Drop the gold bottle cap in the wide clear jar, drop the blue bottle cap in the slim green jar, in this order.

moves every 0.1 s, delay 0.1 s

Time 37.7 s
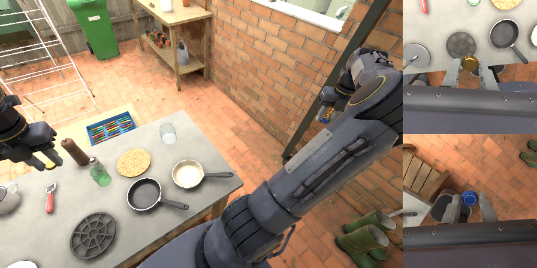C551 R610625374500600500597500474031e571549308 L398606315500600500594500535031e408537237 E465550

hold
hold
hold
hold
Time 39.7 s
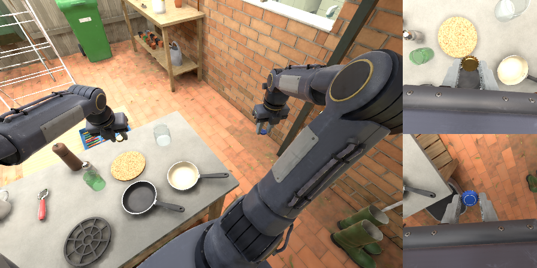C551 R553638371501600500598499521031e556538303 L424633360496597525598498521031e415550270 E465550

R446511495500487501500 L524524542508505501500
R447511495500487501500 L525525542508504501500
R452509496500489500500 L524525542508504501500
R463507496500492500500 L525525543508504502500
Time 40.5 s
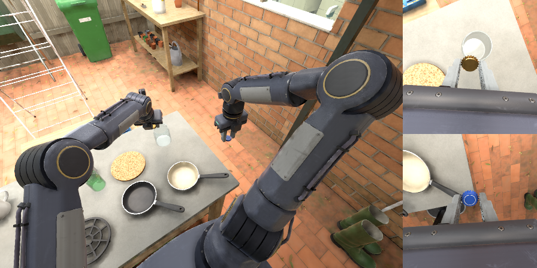C551 R522645369500600500590500544031e558543313 L444656397497590544600499509031e432579298 E465550

L506526522
L500521511502501500500
L500517504
L499508500
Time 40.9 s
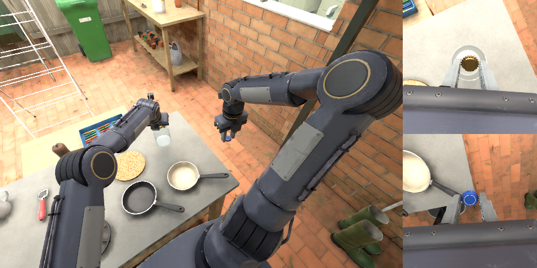C551 R522645368500600500590500544031e558543313 L446665403497589546600500507031e435589302 E465550

hold
hold
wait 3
R501499498 L501498499
hold
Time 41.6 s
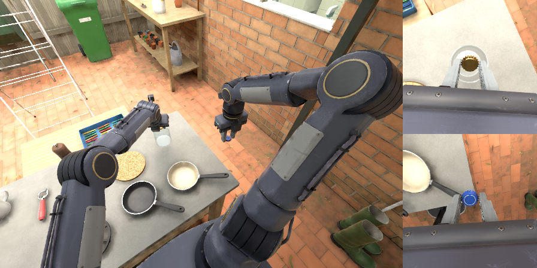C551 R523645369500600500590500544031e558543313 L446666404497588547600500507031e435590303 E465550

L501499499
hold
hold
L500499498500500500514
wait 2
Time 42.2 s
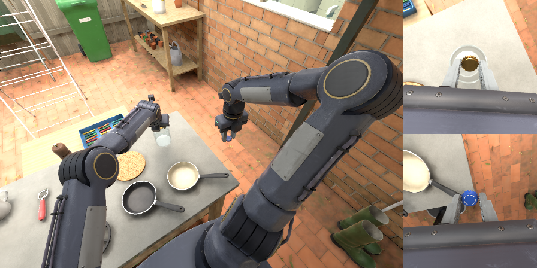C551 R523645368500600500590500544031e558543313 L446666404497588547600500507031e435590303 E465550

hold
hold
hold
hold
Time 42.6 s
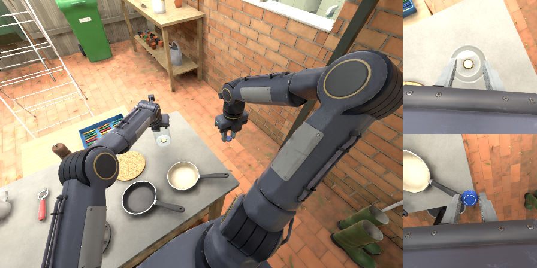C551 R523645368500600500590500544031e558543313 L446666404497588547600500507045e435590303 E465550

hold
L500487494499498500500
L499474487498497499500
L495461476497495498500
R498499498 L490459465495494498500
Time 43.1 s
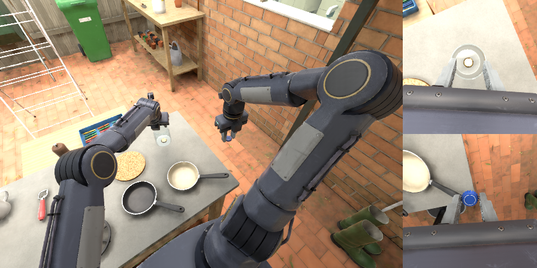C551 R523645368500600500590500544031e558543313 L446660401497589545600499510045e433581299 E465550

R486500496501498500500 L483465457494493498500e481456474
R473502493501496501500 L478474451494493498500e477459471
R458503490501493501500 L473484448494494498500
R447504488501492501500e496513528 L471488446494494498500
